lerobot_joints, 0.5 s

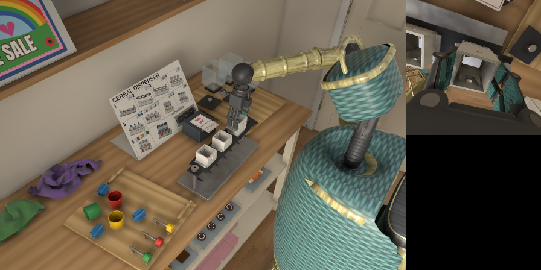R joints 102 71 80 128 93 88 56, 569 -324 179, 0 0 -100, 0 -100 0, 59. Torso joints 690. Base. Camera -26 795 1229, 42 -61 -67, -81 -59 3
{"j1.pos": 101.6, "j2.pos": 70.9, "j3.pos": 79.8, "j4.pos": 127.5, "j5.pos": 93.4, "j6.pos": 88.4, "j7.pos": 56.2, "grip.pos": 53, "t1.pos": 690.1, "forward.pos": 0.0, "left.pos": 0.0, "turn_left.pos": 0.0}

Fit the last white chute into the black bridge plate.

{"j1.pos": 100.0, "j2.pos": 70.8, "j3.pos": 77.9, "j4.pos": 127.6, "j5.pos": 90.9, "j6.pos": 85.9, "j7.pos": 56.4, "grip.pos": 44, "t1.pos": 690.1, "forward.pos": -0.1, "left.pos": 0.0, "turn_left.pos": 0.0}
